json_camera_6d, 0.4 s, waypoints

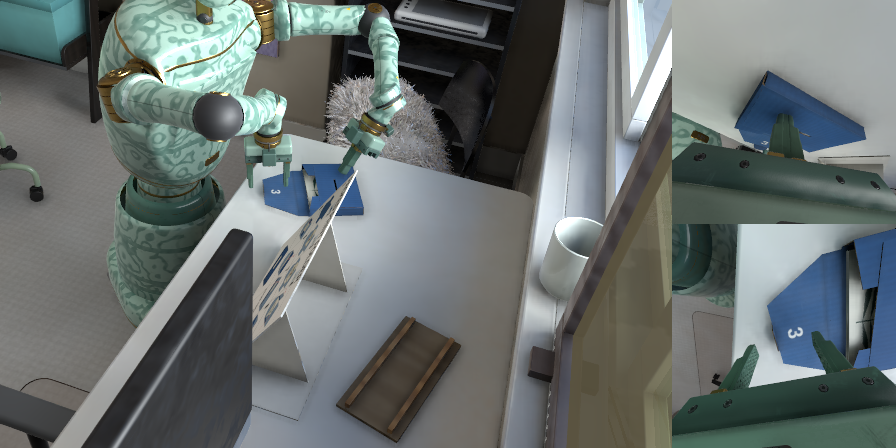R -168 -106 1676, -6 76 65, 99 -5 15, 75. L 21 -143 1746, -51 79 34, 49 60 -64, 0. Base. Camera 1065, 9 -75 -65
{"right": {"position": [-0.168, -0.106, 1.676], "rotation": [-0.145, -0.653, 0.743, 0.988, -0.051, 0.148], "gripper": 0.075}, "left": {"position": [0.021, -0.143, 1.746], "rotation": [0.705, 0.161, 0.691, 0.488, 0.596, -0.637], "gripper": 0.000}, "base": [0.000, 0.000, 0.000]}

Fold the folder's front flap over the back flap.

{"right": {"position": [-0.141, -0.089, 1.696], "rotation": [-0.145, -0.659, 0.738, 0.988, -0.058, 0.142], "gripper": 0.090}, "left": {"position": [0.021, -0.141, 1.748], "rotation": [0.704, 0.160, 0.692, 0.487, 0.599, -0.635], "gripper": 0.000}, "base": [0.000, 0.000, 0.000]}
